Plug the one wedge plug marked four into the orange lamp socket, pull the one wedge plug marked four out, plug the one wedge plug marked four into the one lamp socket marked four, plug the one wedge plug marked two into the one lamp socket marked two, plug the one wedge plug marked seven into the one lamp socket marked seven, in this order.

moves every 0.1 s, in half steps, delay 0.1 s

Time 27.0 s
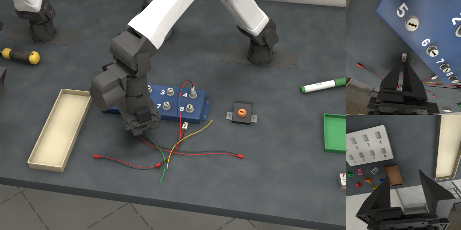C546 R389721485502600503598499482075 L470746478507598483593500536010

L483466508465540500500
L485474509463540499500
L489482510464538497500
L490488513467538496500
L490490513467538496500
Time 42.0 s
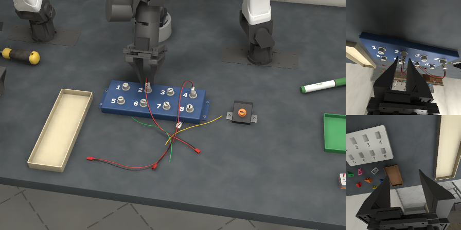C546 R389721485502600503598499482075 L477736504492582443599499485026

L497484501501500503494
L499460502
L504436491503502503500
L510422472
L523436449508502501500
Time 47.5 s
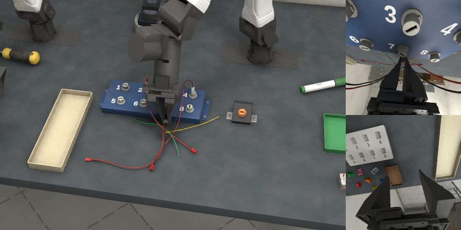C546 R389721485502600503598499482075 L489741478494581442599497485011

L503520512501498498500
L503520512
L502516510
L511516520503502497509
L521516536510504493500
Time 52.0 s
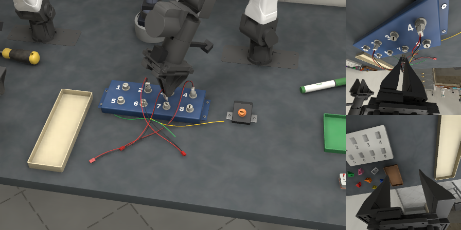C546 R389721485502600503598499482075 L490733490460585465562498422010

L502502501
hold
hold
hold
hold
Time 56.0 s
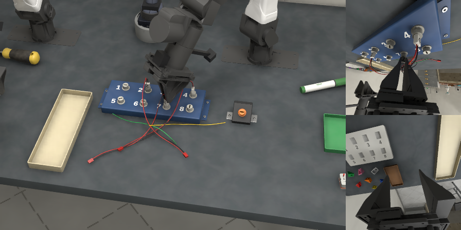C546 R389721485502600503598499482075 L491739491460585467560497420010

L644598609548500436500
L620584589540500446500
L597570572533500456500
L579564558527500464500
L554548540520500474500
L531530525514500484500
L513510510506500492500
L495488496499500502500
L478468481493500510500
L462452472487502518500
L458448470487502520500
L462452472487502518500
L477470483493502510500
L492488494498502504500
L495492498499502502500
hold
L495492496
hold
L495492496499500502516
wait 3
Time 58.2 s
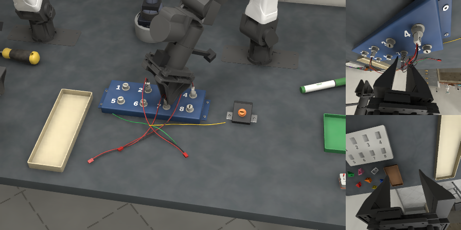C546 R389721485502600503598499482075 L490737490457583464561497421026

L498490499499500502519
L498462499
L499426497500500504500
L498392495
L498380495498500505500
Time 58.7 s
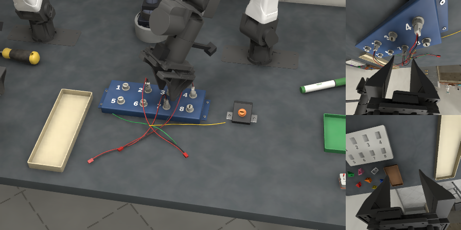C546 R389721485502600503598499482075 L490727490457583465561498421045

L500390496
L503412499
L503444499501500498500
L501468498
L499486497503500499500
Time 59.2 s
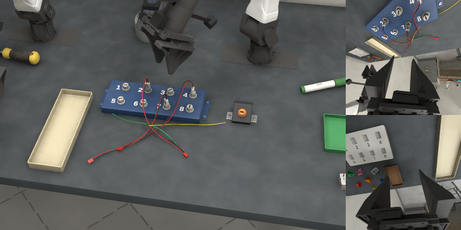C546 R389721485502600503598499482075 L489710489456583464561498421045

L499494497
hold
hold
hold
hold
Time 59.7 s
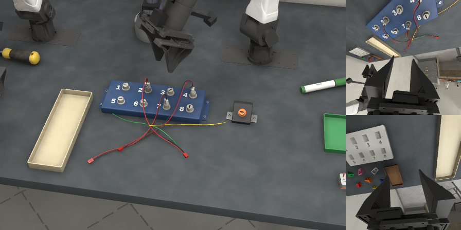C546 R389721485502600503598499482075 L489709489457583465561498421045

hold
hold
hold
hold
hold
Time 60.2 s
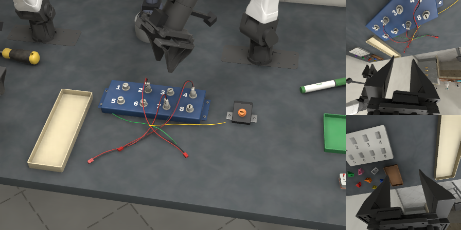C546 R389721485502600503598499482075 L489709489457583465561498421045

done
